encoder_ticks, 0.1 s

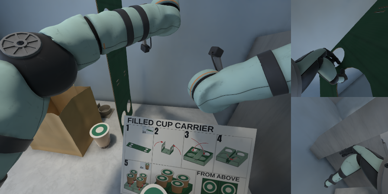R joints 154 52 -132 119 111 -127 -101, 557 -252 395, 94 -25 -22, -26 -97 0, 81, tips 13 -11 103, 18 89 104, 3 89 105. L joints 133 23 -94 44 74 -119 32, 675 149 536, 8 100 0, -100 8 0, 10, tips 14 -22 92, 15 -52 92, 5 -38 53. Torso joints 175. Base. Head 4 22. Camera 203 6 548, 82 6 -57, 7 -100 -2
3799,2642,548,3403,3315,602,899,81,13,-11,103,18,89,104,3,89,105,3556,2314,979,2552,2888,692,2409,10,14,-22,92,15,-52,92,5,-38,53,175,0,0,2048,2093,2298

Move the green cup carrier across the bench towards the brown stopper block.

3800,2642,548,3404,3316,602,899,81,12,-10,103,18,89,104,3,89,105,3556,2314,980,2553,2889,691,2409,0,12,-27,88,17,-42,87,5,-38,54,175,0,0,2048,2092,2298
